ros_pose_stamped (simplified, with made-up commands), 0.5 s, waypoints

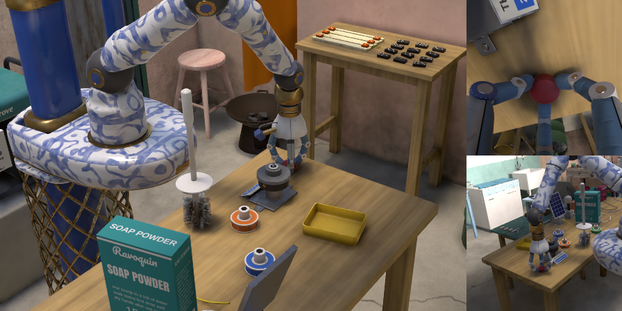R 399 255 847, -1 1 -100, -58 81 2, 30, tips 0 -22 146, 20 12 145, -20 12 145. Base. Camera 1116 -973 1715, -51 70 -51, 82 57 -5
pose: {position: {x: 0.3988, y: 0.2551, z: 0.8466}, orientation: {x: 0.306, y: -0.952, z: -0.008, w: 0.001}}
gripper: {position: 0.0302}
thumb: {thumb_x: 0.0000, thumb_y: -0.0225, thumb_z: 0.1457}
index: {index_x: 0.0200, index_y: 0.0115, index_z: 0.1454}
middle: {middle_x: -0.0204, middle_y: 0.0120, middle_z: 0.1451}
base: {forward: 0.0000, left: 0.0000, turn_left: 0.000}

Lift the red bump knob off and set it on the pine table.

pose: {position: {x: 0.3989, y: 0.2556, z: 0.8417}, orientation: {x: 0.307, y: -0.952, z: -0.008, w: 0.000}}
gripper: {position: 0.0152}
thumb: {thumb_x: 0.0000, thumb_y: 0.0091, thumb_z: 0.1270}
index: {index_x: -0.0164, index_y: -0.0098, index_z: 0.1164}
middle: {middle_x: 0.0141, middle_y: -0.0103, middle_z: 0.1181}
